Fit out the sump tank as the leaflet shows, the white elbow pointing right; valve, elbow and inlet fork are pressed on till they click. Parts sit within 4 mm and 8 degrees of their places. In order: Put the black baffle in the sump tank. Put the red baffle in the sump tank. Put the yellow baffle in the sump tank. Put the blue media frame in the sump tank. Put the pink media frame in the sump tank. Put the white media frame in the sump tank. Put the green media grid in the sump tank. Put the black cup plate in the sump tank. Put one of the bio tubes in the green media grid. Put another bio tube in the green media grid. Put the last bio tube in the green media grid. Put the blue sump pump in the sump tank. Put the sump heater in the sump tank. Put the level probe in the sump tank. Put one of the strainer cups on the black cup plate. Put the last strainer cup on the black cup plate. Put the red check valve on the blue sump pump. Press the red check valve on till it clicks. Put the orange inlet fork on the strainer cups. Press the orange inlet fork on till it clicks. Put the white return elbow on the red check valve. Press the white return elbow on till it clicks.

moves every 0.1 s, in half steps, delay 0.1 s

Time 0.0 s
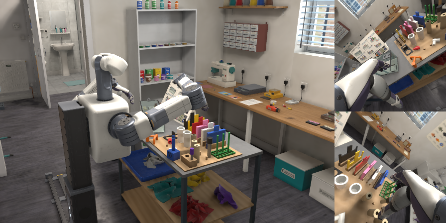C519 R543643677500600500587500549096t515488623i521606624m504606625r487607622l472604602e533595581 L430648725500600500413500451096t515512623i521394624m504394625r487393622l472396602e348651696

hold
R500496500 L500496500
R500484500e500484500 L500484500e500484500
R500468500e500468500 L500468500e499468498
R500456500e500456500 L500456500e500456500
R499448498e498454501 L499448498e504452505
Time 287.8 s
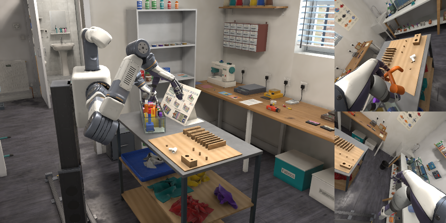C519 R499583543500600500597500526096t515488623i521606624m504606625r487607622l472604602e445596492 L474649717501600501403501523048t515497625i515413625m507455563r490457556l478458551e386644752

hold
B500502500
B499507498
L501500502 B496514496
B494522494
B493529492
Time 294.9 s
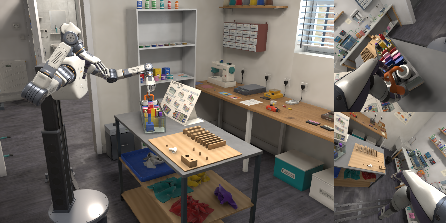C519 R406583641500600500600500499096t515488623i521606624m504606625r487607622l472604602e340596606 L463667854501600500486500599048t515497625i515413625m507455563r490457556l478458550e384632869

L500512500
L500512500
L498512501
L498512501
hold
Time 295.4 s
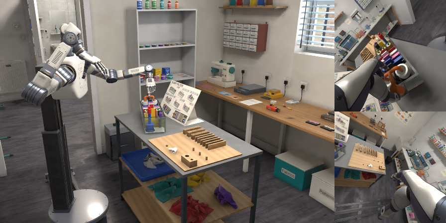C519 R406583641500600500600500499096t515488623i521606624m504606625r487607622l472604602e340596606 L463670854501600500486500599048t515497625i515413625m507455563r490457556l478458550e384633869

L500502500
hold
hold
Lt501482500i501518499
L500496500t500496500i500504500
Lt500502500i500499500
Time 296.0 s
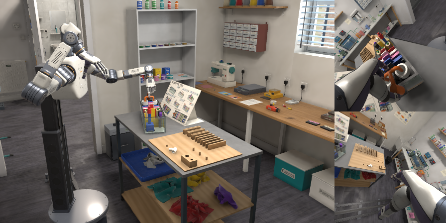C519 R406583641500600500600500499096t515488623i521606624m504606625r487607622l472604602e340596606 L463671854501600500486500599048t515497625i515412625m507455563r490457556l478458550e384633869

L501492502t500503500i500497500
L500482500t500506500i500492500m500500501r500500501l500500501
L499470504t500509500i500488500m500501506r500501504l500502504
L495468525t500505500i500492500m500502507r500503505l501503504
L490470549i500498500m500501507r500502506l500501504
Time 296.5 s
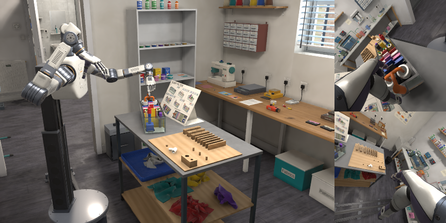C519 R406583641500600500600500499096t515488623i521606624m504606625r487607622l472604602e340596606 L463666855501600501486500599063t515506624i515400625m507456566r490458558l478459553e384632869

L486482569m500500506r500501503l501500502
L485496578499500503500r500500502l501500502
L489506564r500500502l501500502
L492510542
L496508520r500500502l500500502
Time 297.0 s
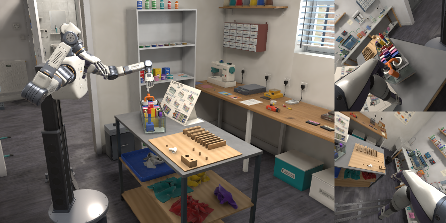C519 R406583642500600500600500499096t515488623i521606624m504606625r487607622l472604602e340596606 L460663873500600499486501599062t515506625i515403626m507457574r490460563l479460557e385626872

Lr500500502
Lr500500502l500500502
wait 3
Ll501501500
L502500499
hold
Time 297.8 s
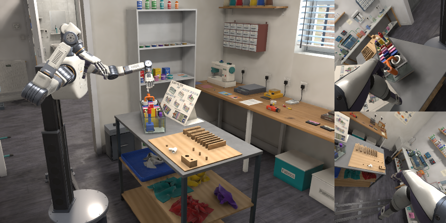C519 R406583641500600500600500499096t515488623i521606624m504606625r487607622l472604602e340596606 L459664874500600500486500599062t515506625i515403626m507457574r490460566l478460559e385626872

hold
hold
L504506499
L505510496
L503514497
L502518499
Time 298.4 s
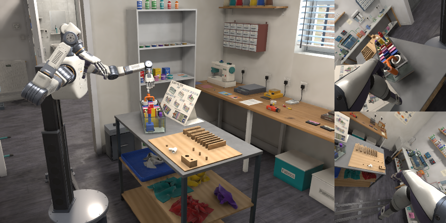C519 R406583641500600500600500499096t515488623i521606624m504606625r487607622l472604602e340596606 L460665874500600500486500599062t515506625i515402626m507457574r490460566l479461559e386626871

L500518500
L500524500
L502530499i501498499
L502536499
L504540499i502499499
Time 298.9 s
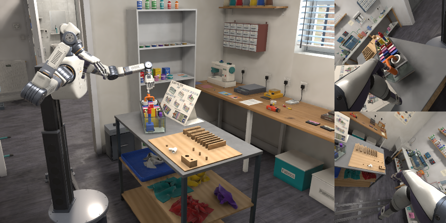C519 R405583641500600500600500499096t515488623i521606624m504606625r487607622l472604602e339596606 L460667874501600498486502599063t515506625i514401625m507457574r490460566l479461559e386627871

L504544499i503500499
Li503500499
Li503498498
L504528499i504497498
L505512496i504497498
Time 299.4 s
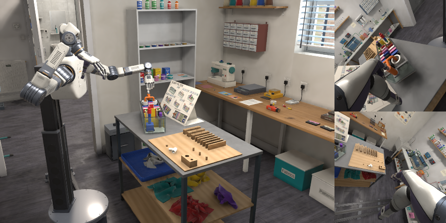C519 R405583641500600500600500499096t515488623i521606624m504606625r487607622l472604602e339596606 L460668874503600495486506599064t515506625i513399625m507457574r490460566l479461559e386627870

L505496494i505499500
L503484495
L499484498i501500501
Li498503502
Li497504502
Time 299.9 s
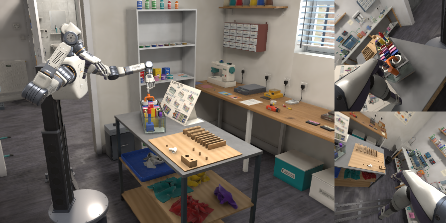C519 R406584641500600500600500499096t515488623i521606624m504606625r487607622l472604602e340596606 L460665873500600499486501599065t515506625i518396624m507457574r490460566l479461559e386626871

L501500502
hold
hold
L499484498t500501500i500499500
L499466498
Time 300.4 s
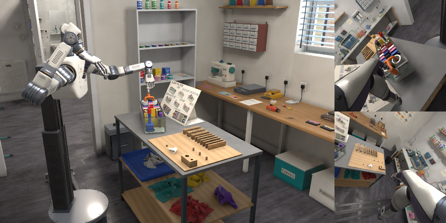C519 R406583641500600500600500499096t515488623i521606624m504606625r487607622l472604602e340596606 L460665874500600500486500599063t515506625i515400626m507457574r490460566l479461559e386626871

L500454500
L500450500
L501454502
L501466502
L500482500
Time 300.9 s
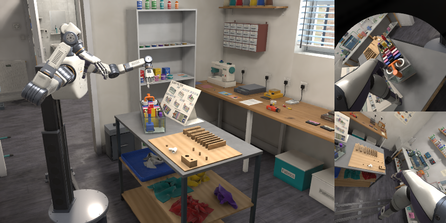C519 R406583641500600500600500499096t515488623i521606624m504606625r487607622l472604602e340596606 L460654874500600500486500599064t515507625i515400625m507457574r490460566l479461559e387622872

hold
hold
hold
R502500499 B501499500
L500500500 B503496502
B505491504
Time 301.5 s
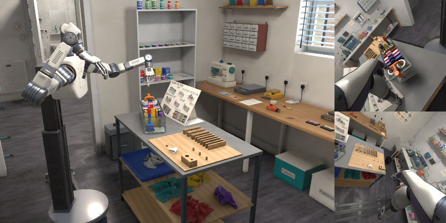C519 R406583641500600500600500499096t515488623i521606624m504606625r487607622l472604602e340596606 L460651874500600500486500599064t515507625i515400625m507457574r490460566l479461559e388621872

B508486505
B511481507
B513476509
R501502497 B515472510
B517468512
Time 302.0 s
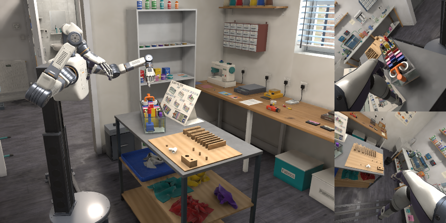C519 R415583634500600500600500502096t515488623i521606624m504606625r487607622l472604602e348596598 L462651867500600500483500599064t515507625i515400625m507457574r490460566l479461559e389621865

B519464514
B520460515
B522455516
B523453517
B524449519
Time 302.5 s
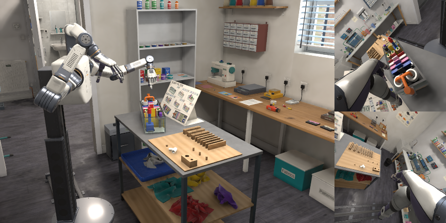C519 R432583617500600500600500507096t515488623i521606624m504606625r487607622l472604602e367596578 L467651853500600500478500597064t515507625i515400625m507457574r490460566l479461559e394621848

B524446520
B525442521
B525439522
B525437522
B524436523
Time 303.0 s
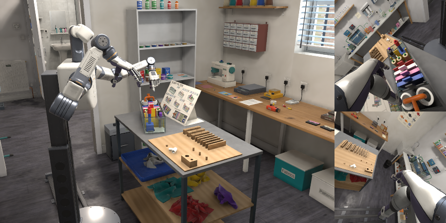C519 R454583597500600500599500515096t515488623i521606624m504606625r487607622l472604602e393596551 L471651834500600500471500596064t515507625i515400625m507457574r490460566l479461559e400621822

B523433524
B523432524
B522432524
B520432524
B519432524
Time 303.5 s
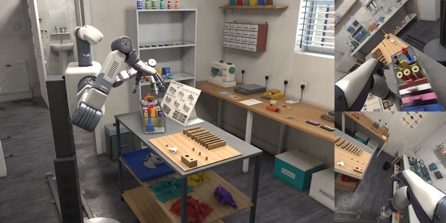C519 R484583569500600500597500524096t515488623i521606624m504606625r487607622l472604602e425596521 L477651807500600500461500592064t515507625i515400625m507457574r490460566l479461559e406621791

B517433524
B515433524
B514433524
B513436523
B511437522
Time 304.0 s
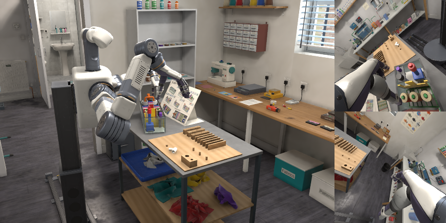C519 R509583545500600500594500533096t515488623i521606624m504606625r487607622l472604602e455596492 L481651782500600500453500588064t515507625i515400625m507457574r490460566l479461559e412621759

B509440521
B508443521
B507446520
B506449519
B504453517
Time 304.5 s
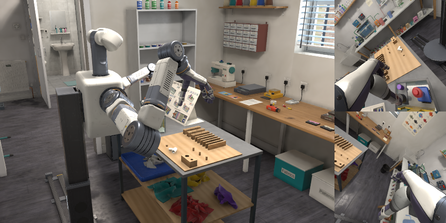C519 R530583526500600500591500541096t515488623i521606624m504606625r487607622l472604602e482596468 L483651760500600500446500584064t515507625i515400625m507457574r490460566l479461559e417621731

B503457515
B503462514
B502465513
B501469512
B501474509
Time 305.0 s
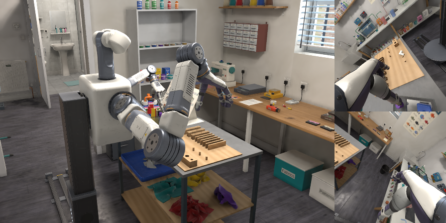C519 R543583514500600500589500545096t515488623i521606624m504606625r487607622l472604602e500596453 L484651745500600500442500581064t515507625i515400625m507457574r490460566l479461559e420621711

B501479508
B500484506
B500488505
B500492503
hold
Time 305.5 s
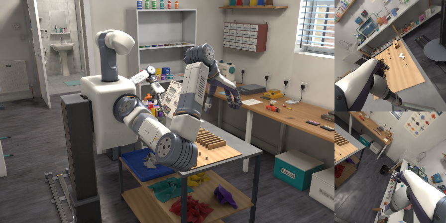C519 R550583508500600500588500548096t515488623i521606624m504606625r487607622l472604602e509596445 L484651737500600500440500580064t515507625i515400625m507457574r490460566l479461559e421621701

hold
hold
hold
hold
hold
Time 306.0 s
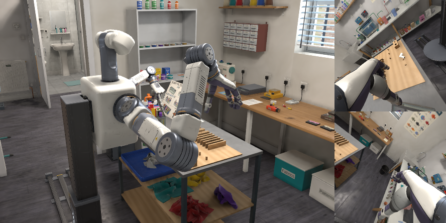C519 R550583508500600500588500548096t515488623i521606624m504606625r487607622l472604602e509596445 L484651737500600500440500580064t515507625i515400625m507457574r490460566l479461559e421621701

L504480492498498501500t500496500i500505500e497488505
L508468485497496503500i500508500e492480507
L518496463489490506500t500496500e484492503
L528538443482484510500t500497500i500500499e484516495
L533562433480482510500t500496500i500500499
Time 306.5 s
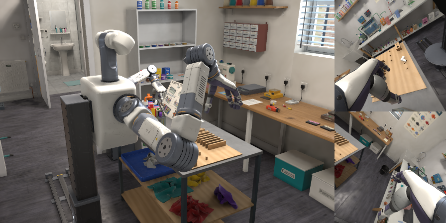C519 R550583508500600500588500548096t515488623i521606624m504606625r487607622l472604602e509596445 L487650731497600494435502576055t515503625i515408626m507457574r490460566l479461559e420619701

L535568432480482510500
L535568432480482510500t500496501i500506501r500500499
L535570432480480510500t500499500i500500499r500499500
L533570433480480509500t500492500i500509500m500500499r500500499l500499499
L533570431480482509500t501483500i501517500m500500497r500500497l500500498
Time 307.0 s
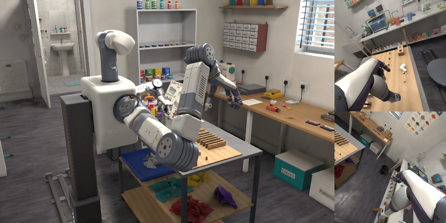C519 R550583508500600500588500548096t515488623i521606624m504606625r487607622l472604602e509596445 L496668711489596475422508562049t515498625i515410625m507457574r490460566l479461559e418630697

L533570433480482510500t500502499i500497500m500500501r500500501l500500501
L533570433480482510500r500500501l500500501
L533570433480482510500
L531568433480482510500
L530566436482482510500
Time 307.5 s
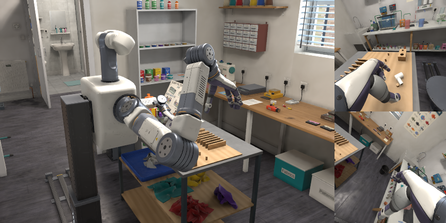C519 R550583508500600500588500548096t515488623i521606624m504606625r487607622l472604602e509596445 L504685694486589456413510548049t515497624i515409625m507457574r490460566l479461559e421642690

L527564441484484509500i500499500
L519554460489490506500
L509538482494494502500
L503522495
hold
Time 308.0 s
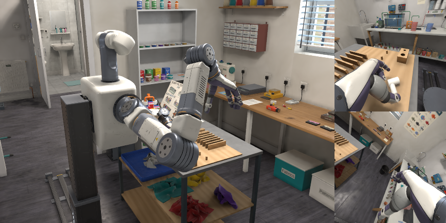C519 R550583508500600500588500548096t515488623i521606624m504606625r487607622l472604602e509596445 L510701680486581443407509536051t515498624i515408625m507457574r490460566l479461559e425651683

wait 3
L500500500
hold
L497500499
hold
hold
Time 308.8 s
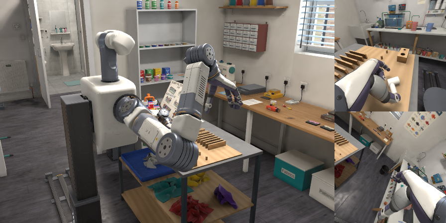C519 R550583508500600500588500548096t515488623i521606624m504606625r487607622l472604602e509596445 L510701680486581444407509536051t515498624i515408625m507457574r490460566l479461559e424651683

hold
L500518500t500493500i500505500
L498534501
L498536501t500494500i500505500
L498528501t500495500i500505500
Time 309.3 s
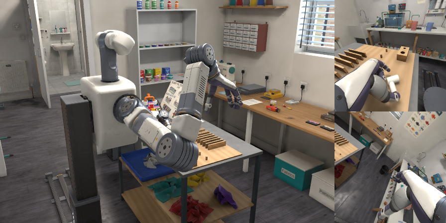C519 R550583508500600500588500548096t515488623i521606624m504606625r487607622l472604602e509596445 L510705680486581443407509536044t515493624i515412625m507457574r490460566l479461559e425652682

L500514500t500495500i500505500
L500504500t500495500i500505500
Li500505500
Lt499496500i500505500
Lt499496500i500505500
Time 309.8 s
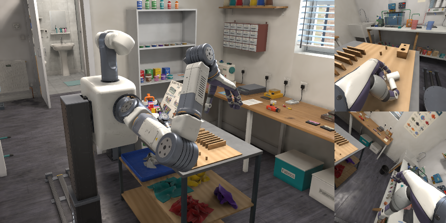C519 R550583508500600500588500548096t515488623i521606624m504606625r487607622l472604602e509596445 L510708680486581444407509536034t516487624i515420625m507457574r490460566l479461559e427653681

Li500505500
Lt499496500m500500499
L500500500t499488499i501512498m500500497r500500498l500500498
L501490502t500479497i502520496r500500497l501500497
L502476506503498501500t501478496i503520496m500500497r500500497
L503460516506494505500t502476495i503522495m500500497r500500497l501499497
L504450526509488510500m500500497r500500497
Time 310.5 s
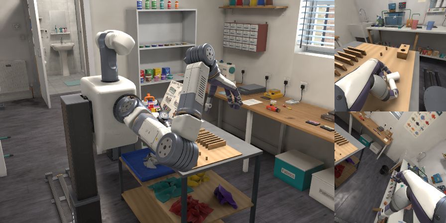C519 R550583508500600500588500548096t515488623i521606624m504606625r487607622l472604602e509596445 L510706681486582444407508535030t515485624i515423625m507457571r490460563l479461557e426652682

L506448538514482512500t502478496m500500497r500500497l500500498
L506456546518480515500m500500497r500500497l500500498
L508466550518478517500
L508470552520476517500m500500497r500499497l500499498
L508472552521476519500
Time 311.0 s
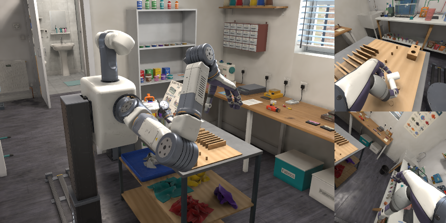C519 R550583508500600500588500548096t515488623i521606624m504606625r487607622l472604602e509596445 L511694692484587453402492520030t516485624i516423625m507457567r490460559l479460553e422645688

L509472554521476519500
L509474554520476517500m500499498r499499499l500499499
L508474552520476517500
L508474550520476517500
L506474553521476519500t502477496i501522495m500499499r500498499
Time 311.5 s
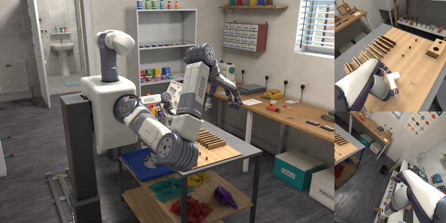C519 R550583508500600500588500548096t515488623i521606624m504606625r487607622l472604602e509596445 L513688706479591465403476496030t516485624i516423625m507456564r490459557l478459552e425638693

L506474551521478519500
L506474551520478517500
L501474548520476517500
L496476547521476519500
L493474544521476519500
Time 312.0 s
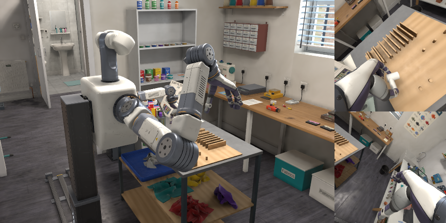C519 R550583508500600500588500548096t515488623i521606624m504606625r487607622l472604602e509596445 L514680722469592477414463466031t516485624i514423625m507455562r490457556l478458551e432631695

L491474543521476519500
L486474542520478517500
L483476539520478517500
L479476538521476519500
L476476537521476519500
